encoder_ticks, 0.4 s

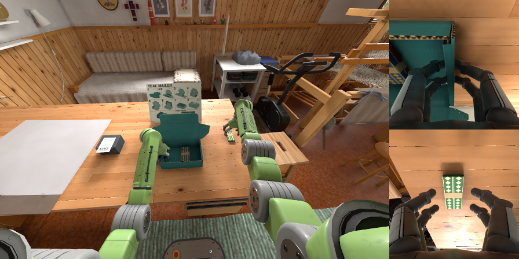R joints 11 49 22 24 33 -101 -70, 720 -309 914, 19 0 -98, -1 100 0, 66, tips 18 -42 147, 18 40 146, -18 41 146, -18 -41 146. L joints -4 -7 58 59 37 -114 -50, 583 162 893, 29 -1 -96, 3 100 0, 3, tips 19 5 144, 18 -14 142, -18 -13 143, -18 6 143. Torso joints 717. Base. Head -4 45. Camera 112 -7 1572, 71 -5 -71, -7 -100 0
2169,2600,2297,2322,2426,899,1250,66,18,-42,147,18,40,146,-18,41,146,-18,-41,146,1999,1965,2708,2722,2466,754,1481,3,19,5,144,18,-14,142,-18,-13,143,-18,6,143,717,0,0,2048,2003,2559

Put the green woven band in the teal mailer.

2166,2683,2163,2285,2374,1019,1198,68,18,-42,147,18,42,146,-18,42,146,-18,-43,146,1998,1967,2698,2717,2460,763,1478,0,18,-14,132,18,11,129,-18,16,128,-18,-23,125,717,0,0,2048,2003,2559
